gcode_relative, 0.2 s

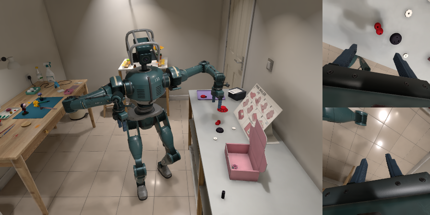R 307 -242 203, 0 -1 -100, 94 34 0, 45. L 251 471 181, 0 -1 -100, 99 -15 0, 90. Base. Camera 1406 -332 935, -83 27 -49, 33 94 -5

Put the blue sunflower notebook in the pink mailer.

M100 (base) -57.1 20.9 5.6
